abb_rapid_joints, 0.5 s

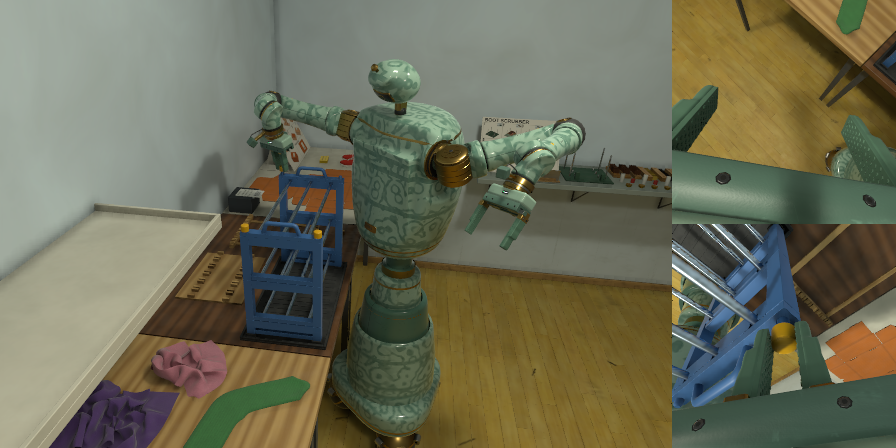R joints 110 57 -88 120 -116 137 0, 335 -259 387, -24 -6 -97, 26 -96 0, 21. L joints 72 145 -61 129 139 -60 -12, 243 527 442, 63 0 -78, -18 -97 -15, 110. Torso joints 387. Base. Camera 1157 1158 1004, -53 -71 -46, -81 59 2
T_ROB_R: MoveAbsJ [110.4,57.5,-88.3,120.4,-115.8,137.1,-0.3], vmax, fine, tool0;
T_ROB_R: g_MoveTo 20.9;
T_ROB_L: MoveAbsJ [71.7,144.8,-61.3,128.6,139.0,-59.8,-12.3], vmax, fine, tool0;
T_ROB_L: g_MoveTo 110.0;
Set_torso [387.2];
Set_base [0.0,0.0,0.0];

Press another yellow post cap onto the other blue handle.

T_ROB_R: MoveAbsJ [107.5,58.1,-88.4,121.6,-116.5,134.3,1.5], vmax, fine, tool0;
T_ROB_R: g_MoveTo 0.0;
T_ROB_L: MoveAbsJ [71.6,144.8,-61.2,128.6,139.0,-59.7,-12.2], vmax, fine, tool0;
